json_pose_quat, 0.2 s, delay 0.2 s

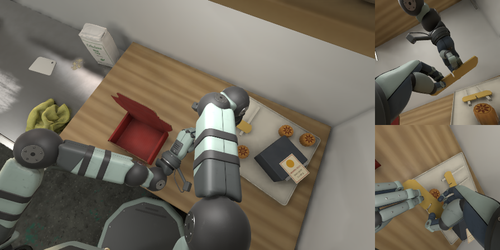R 518 -266 920, -61 10 -79, 75 -24 -62, 22, tips 13 15 91, 13 63 92, 5 37 54, -9 36 48. L 517 -217 921, 63 -58 -52, -65 -2 -76, 0, tips 13 -34 104, 20 -45 105, 8 -44 105, -8 -34 51. Base. Camera 327 -224 1522, 33 10 -94, 23 -97 -2
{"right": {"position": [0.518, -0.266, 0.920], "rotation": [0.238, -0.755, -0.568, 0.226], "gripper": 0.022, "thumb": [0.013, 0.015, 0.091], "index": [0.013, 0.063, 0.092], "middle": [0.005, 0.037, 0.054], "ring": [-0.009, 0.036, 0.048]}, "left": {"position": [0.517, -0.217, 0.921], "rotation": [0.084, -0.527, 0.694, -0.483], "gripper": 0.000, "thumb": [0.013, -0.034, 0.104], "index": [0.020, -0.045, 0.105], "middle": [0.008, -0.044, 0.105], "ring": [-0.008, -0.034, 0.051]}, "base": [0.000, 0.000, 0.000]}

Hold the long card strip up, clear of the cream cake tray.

{"right": {"position": [0.519, -0.266, 0.920], "gripper": 0.024, "thumb": [0.013, 0.014, 0.091], "index": [0.013, 0.064, 0.092]}, "left": {"thumb": [0.015, -0.053, 0.095], "index": [0.018, -0.037, 0.102], "middle": [0.005, -0.035, 0.100], "ring": [-0.008, -0.034, 0.049]}}
